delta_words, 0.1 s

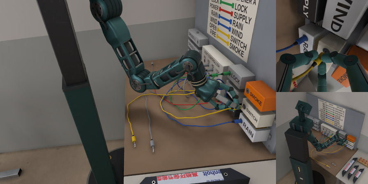R 319 470 608, 82 48 -32, 40 -87 -28, 12, tips 0 -18 152, 7 4 147, -16 9 152. Base. Camera 605, -6 52 85, 99 11 0

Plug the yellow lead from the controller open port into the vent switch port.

R right 0 open 14t500494500i510506504m496503500 B500500500
